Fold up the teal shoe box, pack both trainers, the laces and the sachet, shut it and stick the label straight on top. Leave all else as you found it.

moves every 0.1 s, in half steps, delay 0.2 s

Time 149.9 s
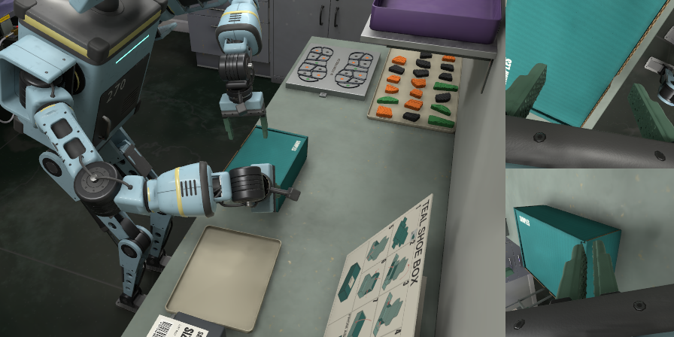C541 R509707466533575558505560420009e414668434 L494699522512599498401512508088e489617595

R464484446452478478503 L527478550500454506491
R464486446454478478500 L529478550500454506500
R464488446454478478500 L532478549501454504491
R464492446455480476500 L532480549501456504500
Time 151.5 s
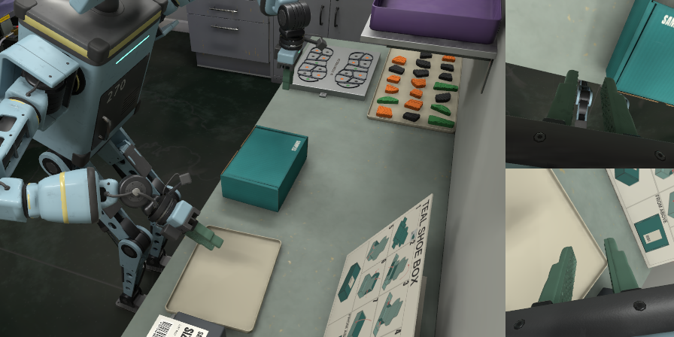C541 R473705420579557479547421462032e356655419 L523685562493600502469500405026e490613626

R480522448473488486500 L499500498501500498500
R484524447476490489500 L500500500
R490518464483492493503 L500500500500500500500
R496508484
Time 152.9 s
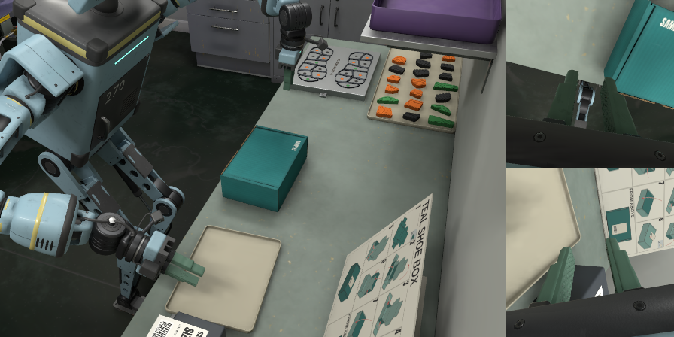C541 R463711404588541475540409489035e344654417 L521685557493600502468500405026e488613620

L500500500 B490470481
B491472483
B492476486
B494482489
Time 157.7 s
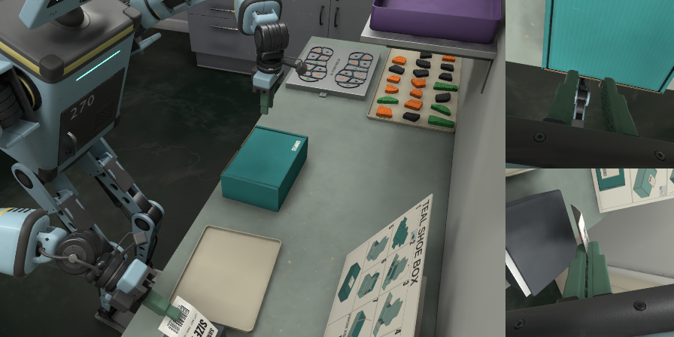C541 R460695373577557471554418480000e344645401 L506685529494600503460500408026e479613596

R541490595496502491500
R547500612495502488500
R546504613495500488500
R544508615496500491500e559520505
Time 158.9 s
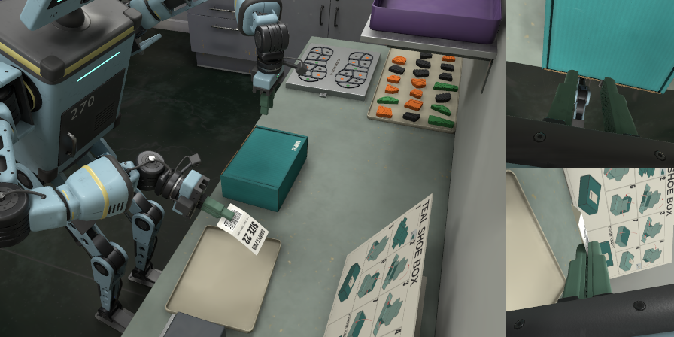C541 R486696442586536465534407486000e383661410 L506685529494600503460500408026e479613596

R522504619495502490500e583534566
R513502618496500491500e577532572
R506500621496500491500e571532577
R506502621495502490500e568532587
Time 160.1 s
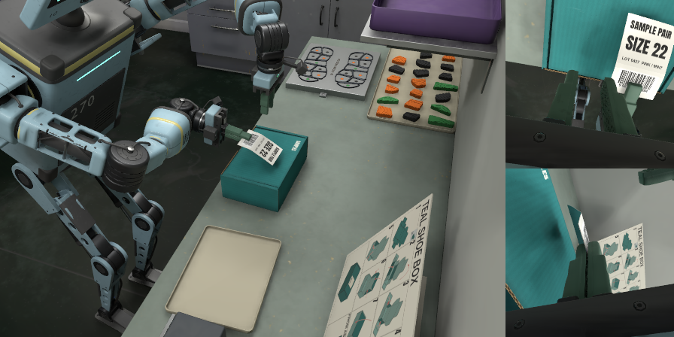C541 R495699516590514459513401494000e421678466 L506685529494600503460500408026e479612596

hold
R504504499 L505504491499500498500
R513518498503496505500 L514516465498500493500
R518530497504494507500 L522530438495500490500
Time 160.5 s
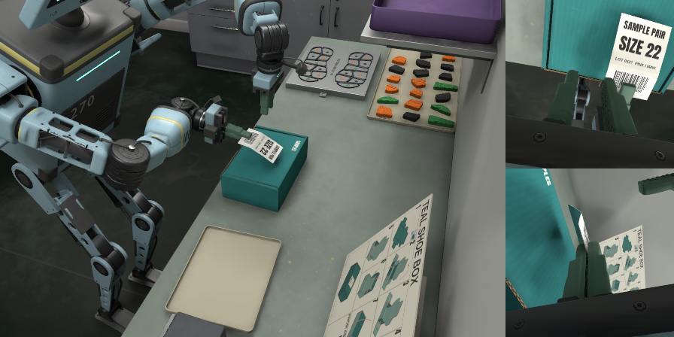C541 R495699516591514460513401494000e421679466 L506685528494600502460500408026e480613596

R507532496502498507500 L526538426495500488500
R496530501501500504500 L528542433495500488500
R490526505501498504500 L525550445493500488500
R493524504 L521562456494500486500
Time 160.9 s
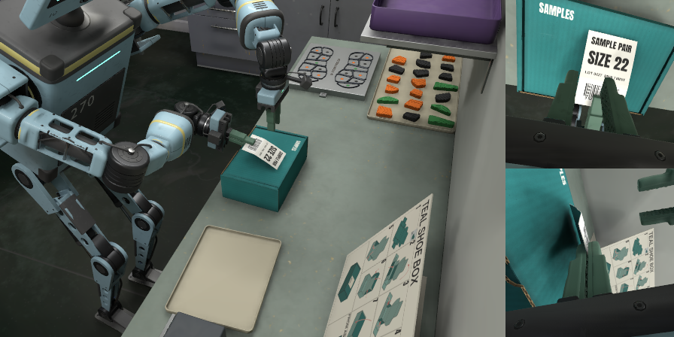C541 R497706515591519462518402493000e420681466 L512693514502600499460500408026e481619583

R496514501501500502500 L514572473494500486500
L510572488493500488500
L504560499
L499544502
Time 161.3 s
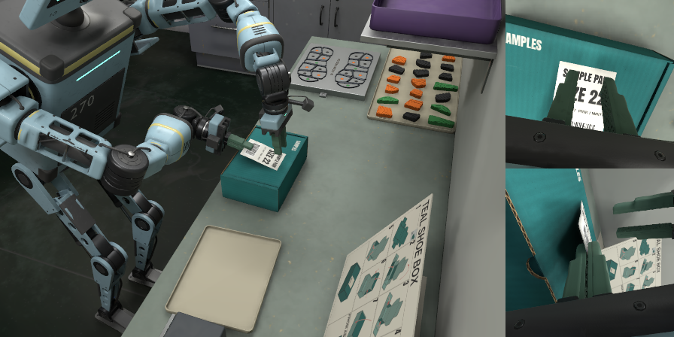C541 R496709516591521463520402492000e419683466 L515707507512599495460500408026e482626577

R500500500 L500528500
L500518500
L500510500
hold
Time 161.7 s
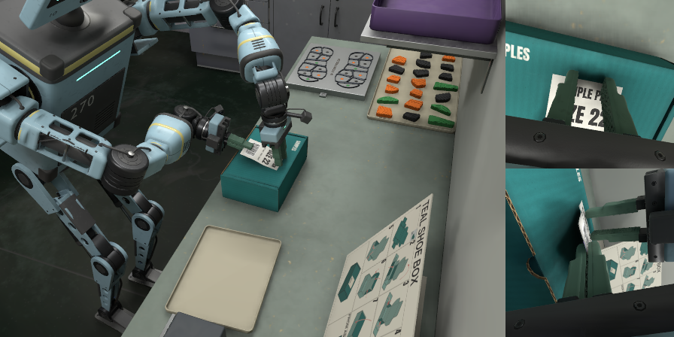C541 R496709516590521463520402492000e419683466 L515714507512599494460500408026e483630577

hold
R500500500
hold
hold
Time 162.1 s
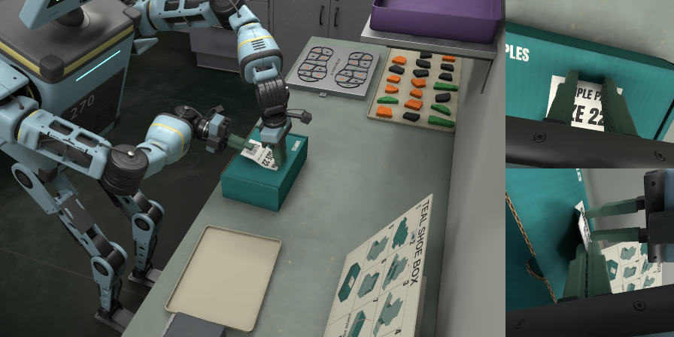C541 R496709516590521463520402492000e419683466 L515714507513599494460500408026e483630577

hold
R500498500500500500513
hold
hold
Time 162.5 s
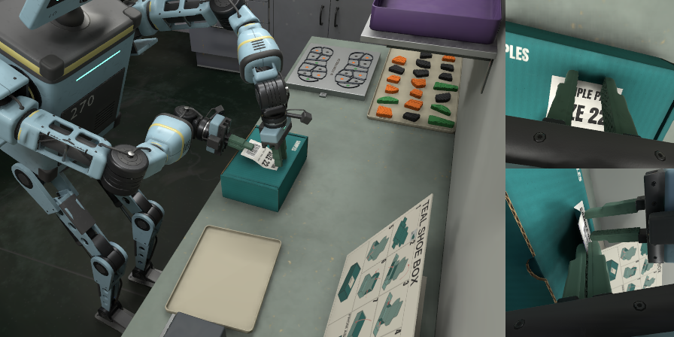C541 R496709516591521463520402492002e419683465 L515714507513599494460500408026e483630577

R500502500
R496500501
R474494511
R452488521
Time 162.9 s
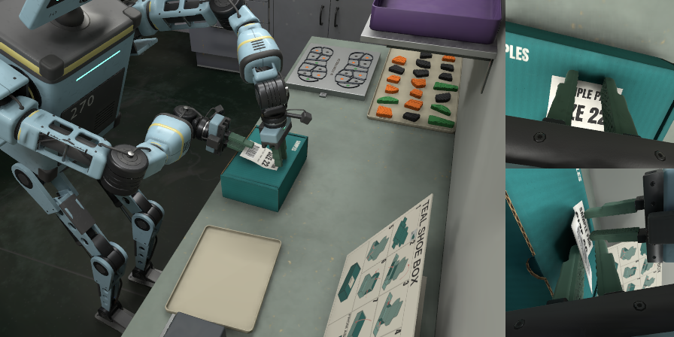C541 R495709516591521463520402492013e419683465 L515714507513599494460500408026e483630577

R442490527
R441498524499502502500e499510512
R448516520e496514515
R460534515502502501500e491522516
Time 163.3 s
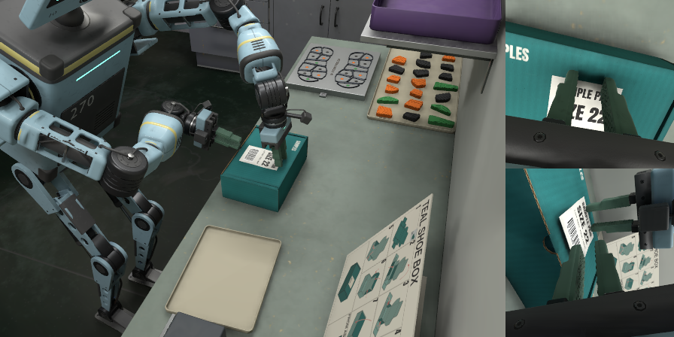C541 R483707521590522463520402492013e419685467 L515714507513599494460500408026e483630577

R479550508501502502500
R498558501501502502500
R521550492501502502500
R536534483 L498506501
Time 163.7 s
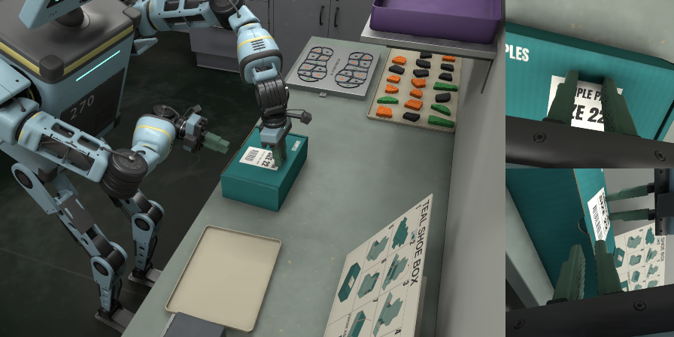C541 R478717523590523462521403491013e416690470 L515714507513599494460500408026e483630577

R527518487 L483506508e504502516
L468504516e507502525
R502500501 L459502519e506498529
L460502517e503490520
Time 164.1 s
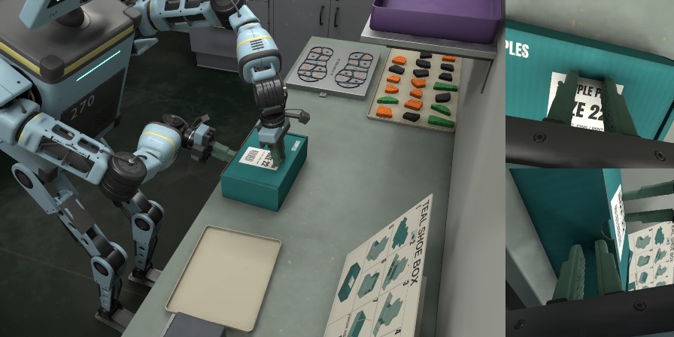C541 R483722521589524461522403491013e415692470 L512715508513599494460500408026e483630580

L462502516
L462500516
L461498518
L464498517
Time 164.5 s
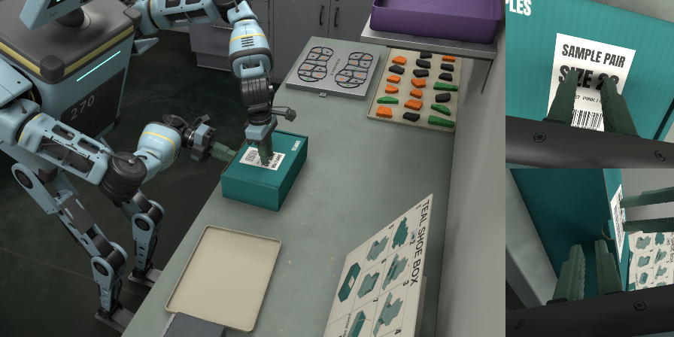C541 R483722521589524461522403491013e415691469 L503715512513599494460500408026e484628584

L464500515
L466500515
L478498510
hold
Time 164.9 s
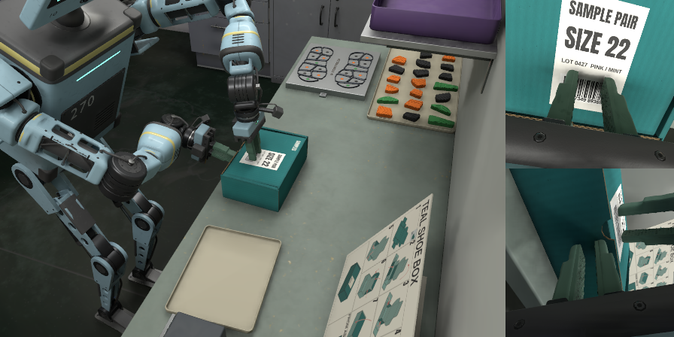C541 R483722521589524461522403491013e415691469 L495715516513599494460500408026e483625588

hold
hold
hold
hold
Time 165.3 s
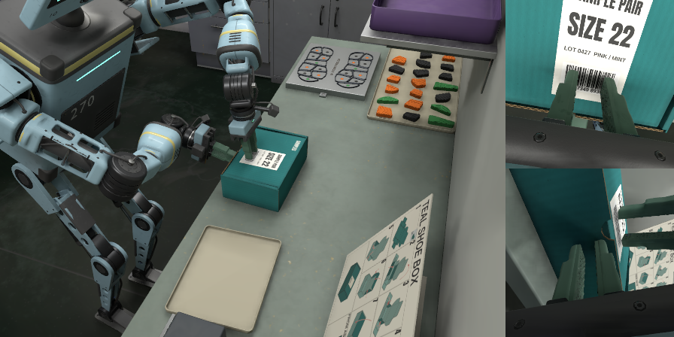C541 R483722521589524461522403491013e415691469 L495714516513599494460500408026e483625588

L501502498
hold
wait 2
L502458501501500502500e494478507
R494500500500498500500 L505418506503500505509e489458516
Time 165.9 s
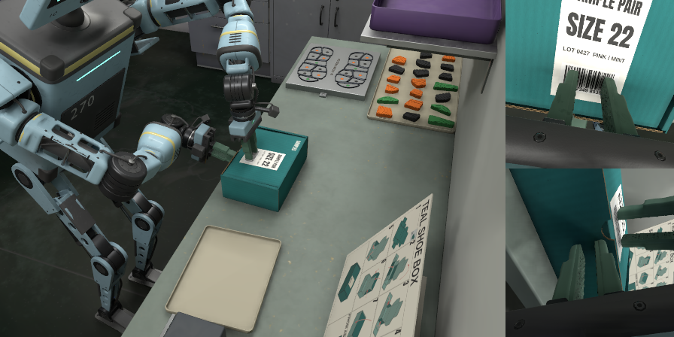C541 R483722521589524461522403491013e415691469 L495715516513599494460500408026e483625588

R464500494499484502500 L514410525502500507500e489458536
R436500483501468504500 L524426547504500507521
R438498457501458504500e475466380 L532442561504500507500
R452490436499452502510e464438360 L538450569502500507523
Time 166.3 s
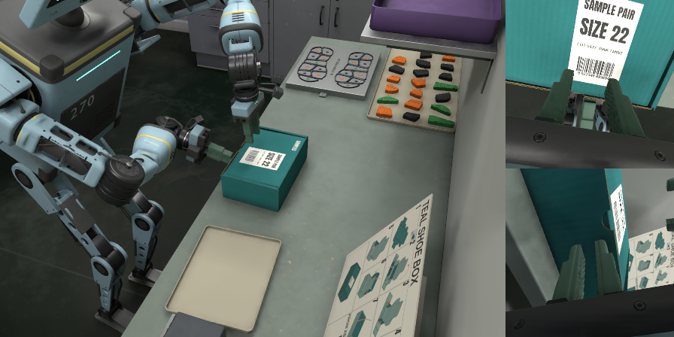C541 R476722519593526473525403493013e413691460 L498697522508600496460500408049e481617595

R462490424499450502500e449424354 L540462576504500507500
R464486423501450504523e433414359 L542466579504500507523
R466482423501450504500e417406371 L541468581504500507500
R466476423501450504522e402404386 L540468576503500505500
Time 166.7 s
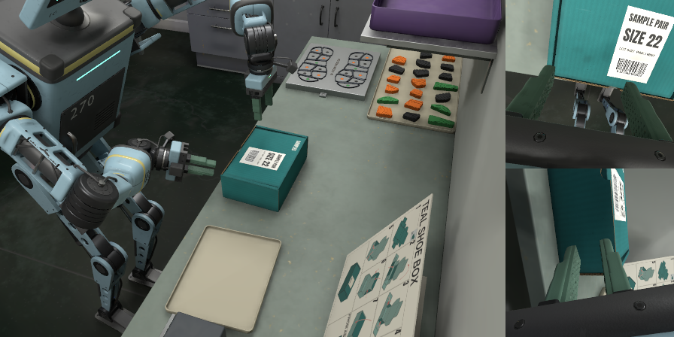C541 R466720504596528508527404503037e403675430 L506688538503600498460499408085e480616610

R469474428501452504500e394414407 L524482547503500503500
R470472431501454502525e385434425
R468470424501464502500e369466441
R466468417499478502500e365486454
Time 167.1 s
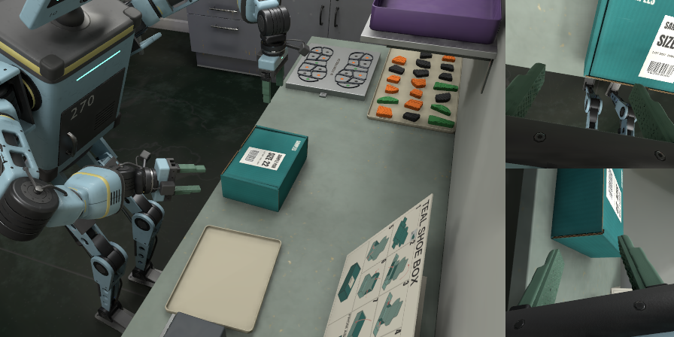C541 R459714489586530541527404513073e380657408 L512683549500600500460500408090e478616617

R476474441499490502500
R492490479500496500500
R502498499
hold
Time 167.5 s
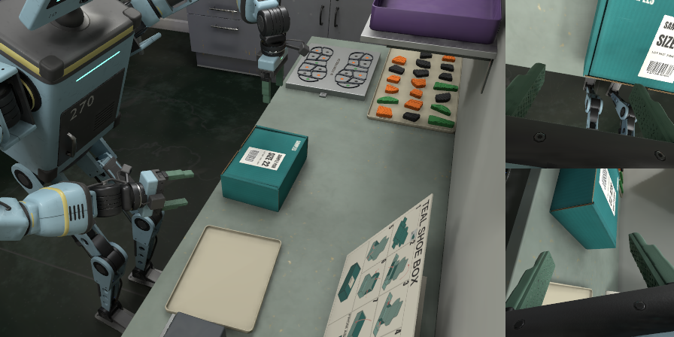C541 R454709477581531550526405516080e361655402 L511683548500600500460500408090e478616617

hold
hold
hold
R498500499
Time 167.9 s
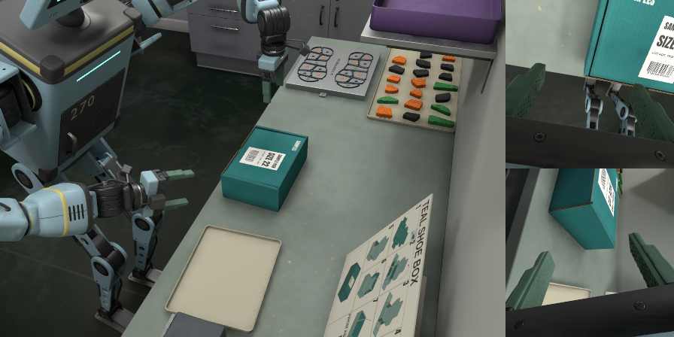C541 R454709477581531550526405516080e361655402 L512683548500600500460500408090e478616617

hold
hold
hold
R513514533501516498481e550512513 L497512462499500498481
R525528564501534498463e601538532 L493524423496500493463
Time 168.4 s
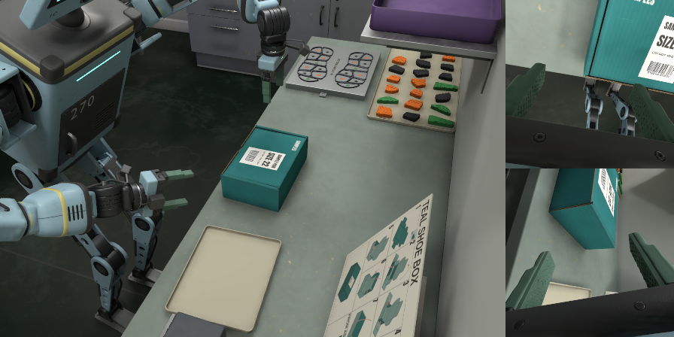C541 R454709476581531550526405516080e361655402 L512683548500600500460500408090e478616617

R529536573499546498500e610578551 L493528408496500491500
R525534570497552497465e594618569 L492528412496500493460
R525528570499554498500e593626594 L490528412494500492473
R527528570499554498481e593616617 L492536414496500491478
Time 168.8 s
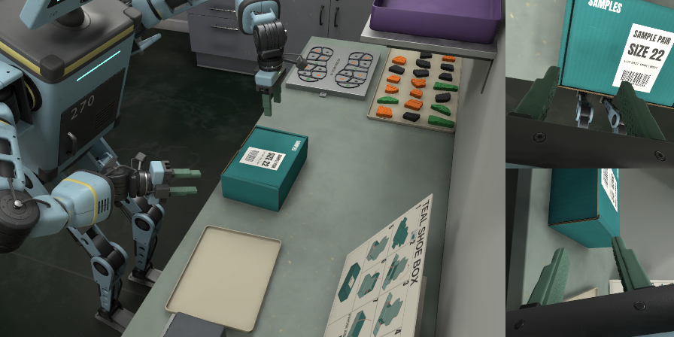C541 R460715491593528522527404508032e382671413 L510689530505600498460500408048e481616602

R533520572499556496500e587602638 L496542420496500491500
R535516573499556496500e574590653 L499556433496500493500
R537512573501554496500e560572659 L505574456
R542508569501548496500e547550653 L511582478499500498500
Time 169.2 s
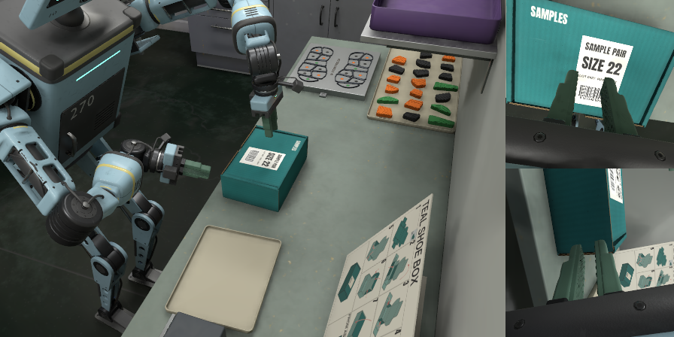C541 R467720507595526483526403496013e400694441 L509699513511599495460500408026e482621586

R560506551499530498500e536518613 L508568494
R571506529500512500500e527496564 L502544501
R547502510 L500524500
R516500503 L500518500
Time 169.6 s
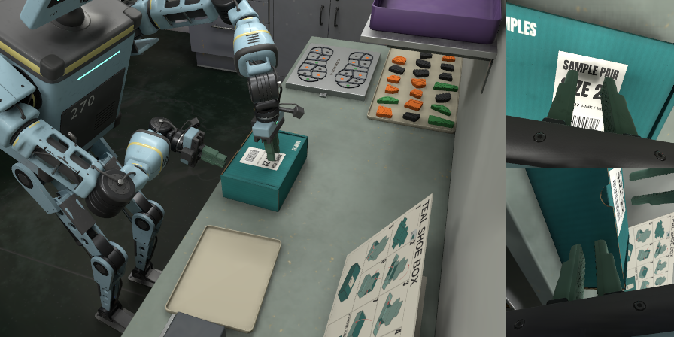C541 R479722518589525461523403490013e408699466 L510713510512599495460500408026e483629581

hold
hold
hold
hold
hold
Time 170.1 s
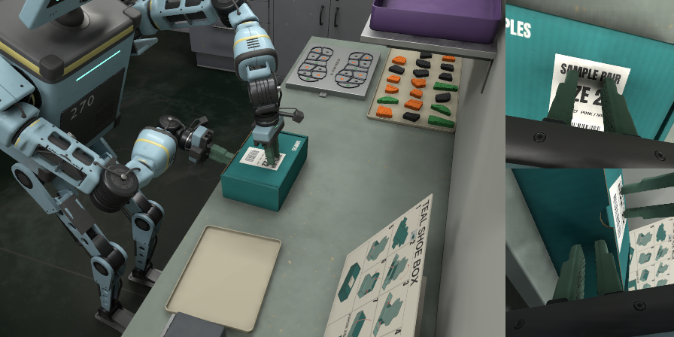C541 R481722518589525461523403490013e409699467 L510715510513599495460500408026e483630581

L499504502
L498506501
L490506505
L481506509
L473506513
L471506514
L473506513
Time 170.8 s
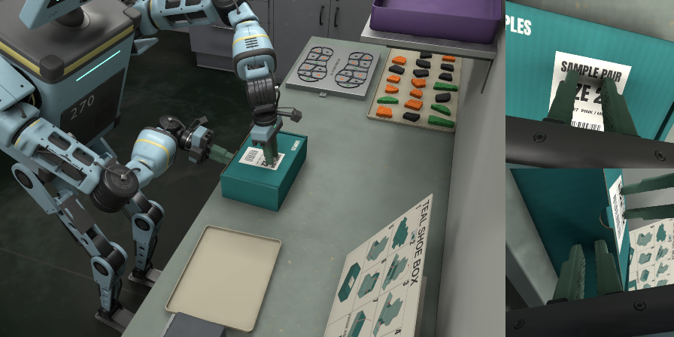C541 R481722518589525461523403490013e409699467 L508715511513599494460500408026e483629583

R502500499 L471506512
L471506512
L471506512
L471506514
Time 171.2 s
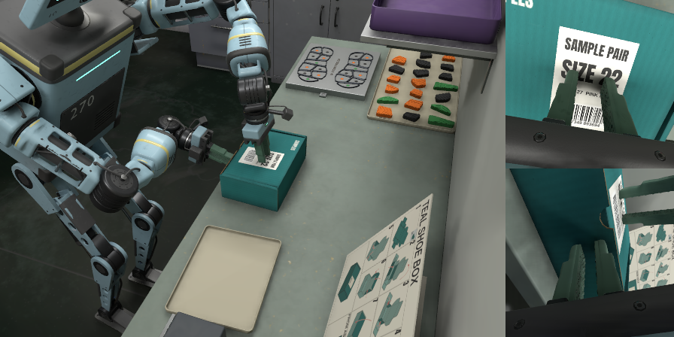C541 R481722518589525461523403490013e409699467 L502715513513599494460500408026e483627585

L469506514
L471508514
L471508512
L478508510
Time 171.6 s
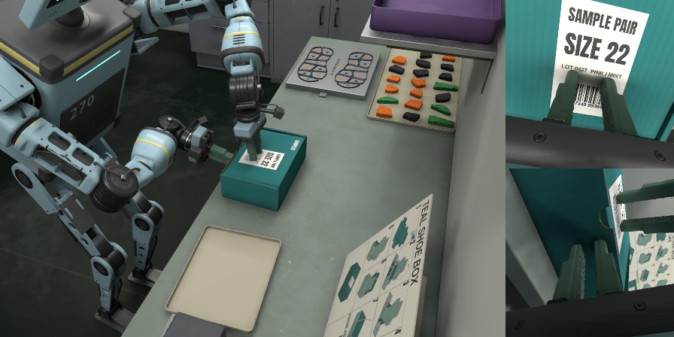C541 R481722518589525461523403490013e409699467 L496715516513599495460500408026e483625587

L488506507
hold
hold
hold
